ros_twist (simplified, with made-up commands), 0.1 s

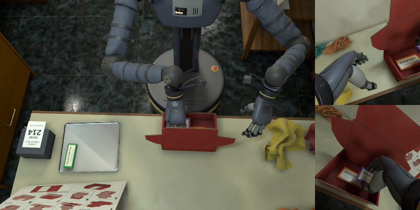R 581 1 111, 0 14 -99, 100 1 0, 46, tips 15 15 124, 21 77 125, 4 76 125, -12 76 122, -27 73 109. L 567 235 120, -1 -37 -93, -100 -7 3, 80, tips 15 1 124, 21 -94 125, 4 -94 126, -13 -94 122, -27 -92 108. Base. Camera 1015 6 1218, -42 -9 -90, -7 100 -7

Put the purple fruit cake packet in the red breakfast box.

right_twist: {linear: {x: 0.009, y: 0.116, z: -0.130}, angular: {x: 0.00, y: 0.00, z: 0.00}}
right_gripper: {position: 0.032}
right_thumb: {thumb_x: 0.000, thumb_y: 0.000, thumb_z: 0.000}
right_index: {index_x: 0.000, index_y: 0.000, index_z: 0.000}
right_middle: {middle_x: 0.000, middle_y: 0.000, middle_z: 0.000}
right_ring: {ring_x: 0.000, ring_y: 0.000, ring_z: 0.000}
right_little: {little_x: 0.000, little_y: 0.000, little_z: 0.000}
left_twist: {linear: {x: 0.000, y: 0.000, z: 0.000}, angular: {x: 0.00, y: 0.00, z: 0.00}}
left_gripper: {position: 0.079}
left_thumb: {thumb_x: 0.000, thumb_y: 0.000, thumb_z: 0.000}
left_index: {index_x: 0.000, index_y: 0.000, index_z: 0.000}
left_middle: {middle_x: 0.000, middle_y: 0.000, middle_z: 0.000}
left_ring: {ring_x: 0.000, ring_y: 0.000, ring_z: 0.000}
left_little: {little_x: 0.000, little_y: 0.000, little_z: 0.000}
cmd_vel: {linear: {x: 0.000, y: 0.000}, angular: {z: 0.00}}
